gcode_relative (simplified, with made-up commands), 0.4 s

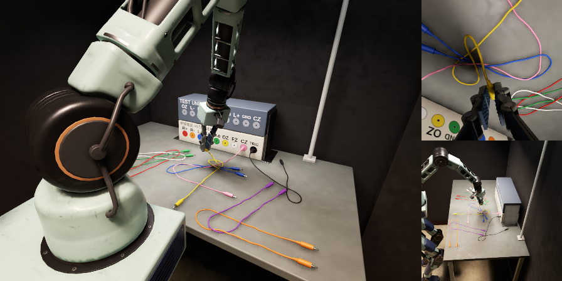R 567 24 99, 22 25 -94, -74 67 1, 11. Base. Camera -157 -224 444, 88 28 -39, 31 -95 3

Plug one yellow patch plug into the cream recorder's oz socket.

G91 G1 X51.6 Y-14.0 Z1.3 A-0.1 B-0.3 C-32.6 S0.0
